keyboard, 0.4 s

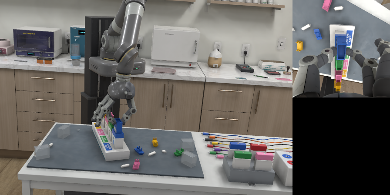R -84 526 1324, -6 100 -3, -94 -7 -32, 17, tips 0 -21 175, 30 94 176, 0 19 177, -30 98 176. Base. Camera 697, 2 30 95, 100 -6 0

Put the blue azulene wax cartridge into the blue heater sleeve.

> f28 x15
